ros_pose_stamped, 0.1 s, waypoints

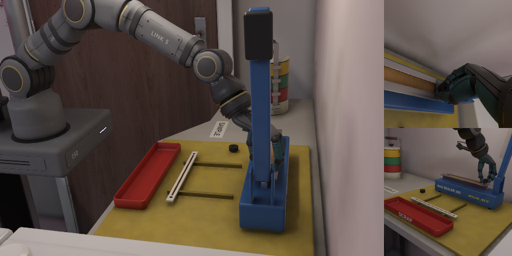R 657 -135 118, -1 0 -100, 91 -42 -1, 18, tips 13 24 104, 17 56 105, 3 54 105. Base. Camera 716 -824 491, -26 89 -39, 97 25 -7
pose: {position: {x: 0.6565, y: -0.1354, z: 0.1185}, orientation: {x: -0.844, y: -0.537, z: 0.004, w: 0.001}}
gripper: {position: 0.0181}
thumb: {thumb_x: 0.0126, thumb_y: 0.0241, thumb_z: 0.1042}
index: {index_x: 0.0171, index_y: 0.0561, index_z: 0.1052}
middle: {middle_x: 0.0029, middle_y: 0.0535, middle_z: 0.1049}
base: {forward: 0.0000, left: 0.0000, turn_left: 0.000}

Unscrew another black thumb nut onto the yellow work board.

pose: {position: {x: 0.6561, y: -0.1353, z: 0.1202}, orientation: {x: -0.740, y: -0.673, z: -0.001, w: 0.001}}
gripper: {position: 0.0033}
thumb: {thumb_x: 0.0136, thumb_y: 0.0437, thumb_z: 0.0974}
index: {index_x: 0.0167, index_y: 0.0443, index_z: 0.1018}
middle: {middle_x: 0.0032, middle_y: 0.0492, middle_z: 0.1033}
base: {forward: 0.0002, left: -0.0001, turn_left: 0.001}
